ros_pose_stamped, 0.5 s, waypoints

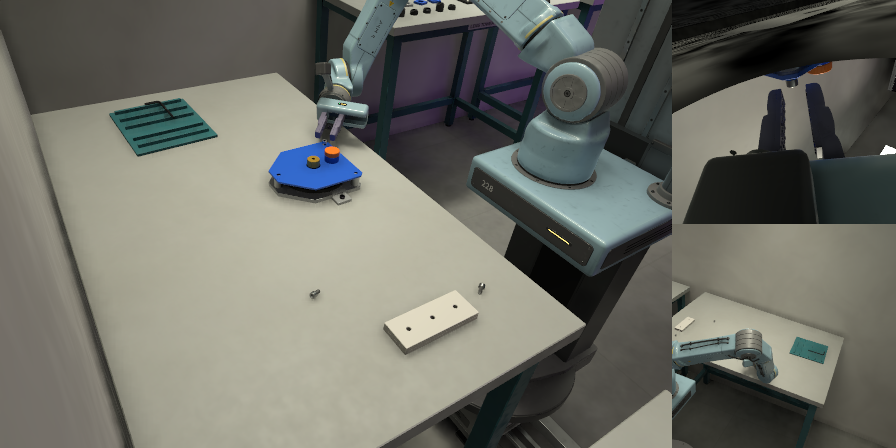R 450 -272 54, 70 69 -21, -70 71 0, 18. Base. Camera 924 502 543, -44 -65 -62, -85 52 6
pose: {position: {x: 0.4497, y: -0.2717, z: 0.0536}, orientation: {x: -0.296, y: 0.718, z: 0.238, w: 0.584}}
gripper: {position: 0.0184}
base: {forward: 0.0000, left: 0.0000, turn_left: 0.000}

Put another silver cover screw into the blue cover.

pose: {position: {x: 0.4915, y: -0.2035, z: 0.0836}, orientation: {x: -0.302, y: 0.809, z: 0.176, w: 0.472}}
gripper: {position: 0.0244}
base: {forward: 0.0000, left: -0.0003, turn_left: 0.000}
